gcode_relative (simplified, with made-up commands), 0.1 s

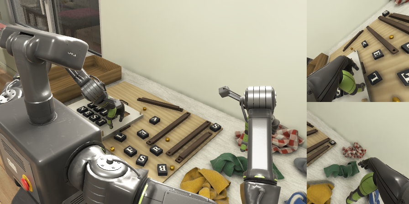R 481 -387 219, 0 0 -100, 100 0 0, 96, tips 15 -12 123, 21 106 124, 4 106 125, -13 107 122, -28 104 102. L 373 126 72, 0 1 -100, -99 -13 0, 28, tips 15 -17 124, 15 -77 125, 6 -43 74, -10 -40 66, -21 -39 60. Base. Camera -211 -552 724, 66 54 -52, 66 -75 5

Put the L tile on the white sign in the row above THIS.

T2 G91 G1 X-2.8 Y-10.4 Z-4.5 A0.1 B0.0 C0.4 S28.1
